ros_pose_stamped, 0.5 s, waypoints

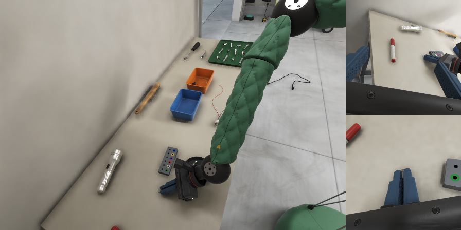R 852 241 15, 71 42 -56, 51 -86 0, 4. L 681 510 185, 87 -39 -30, -33 -92 22, 110. Camera 679 400 634, 35 -59 -73, -90 -42 -10
right_pose: {position: {x: 0.8519, y: 0.2412, z: 0.0153}, orientation: {x: -0.853, y: -0.232, z: -0.452, w: 0.122}}
right_gripper: {position: 0.0036}
left_pose: {position: {x: 0.6810, y: 0.5098, z: 0.1845}, orientation: {x: 0.804, y: -0.075, z: 0.558, w: 0.191}}
left_gripper: {position: 0.1100}

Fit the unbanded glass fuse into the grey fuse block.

right_pose: {position: {x: 0.8517, y: 0.2412, z: 0.0226}, orientation: {x: -0.860, y: -0.209, z: -0.449, w: 0.124}}
right_gripper: {position: 0.0000}
left_pose: {position: {x: 0.6811, y: 0.5099, z: 0.1845}, orientation: {x: 0.804, y: -0.076, z: 0.559, w: 0.191}}
